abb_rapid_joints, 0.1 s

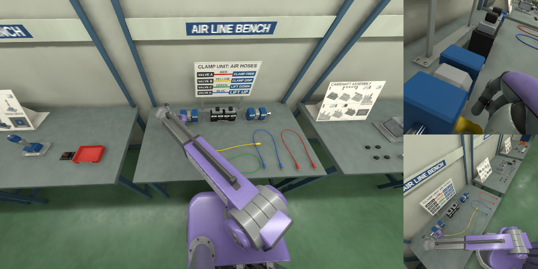R joints -34 77 231 -42 -86 138, 714 280 50, 37 0 -93, 0 -100 0, 6, tips 17 28 105, 18 67 104, 7 33 73, -7 29 65, -17 31 57. Torso joints 707. Base. Camera 28 169 855, 57 -3 -82, -5 -100 0
MoveAbsJ [-34.1,77.4,231.3,-41.8,-85.7,138.0], vmax, fine, tool0;
g_MoveTo 6.4;
Set_thumb [17.0,28.4,105.1];
Set_index [18.4,66.7,104.1];
Set_middle [7.0,33.1,73.3];
Set_ring [-7.5,28.9,65.4];
Set_little [-16.9,31.1,56.5];
Set_torso [706.7];
Set_base [0.0,0.0,0.0];

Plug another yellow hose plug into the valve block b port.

MoveAbsJ [-32.9,78.9,209.7,-41.4,-88.9,139.5], vmax, fine, tool0;
g_MoveTo 13.8;
Set_thumb [16.8,23.9,105.1];
Set_index [17.4,70.4,104.7];
Set_middle [6.0,35.1,83.4];
Set_ring [-8.5,29.9,73.4];
Set_little [-17.8,31.2,65.7];
Set_base [0.1,0.1,0.0];
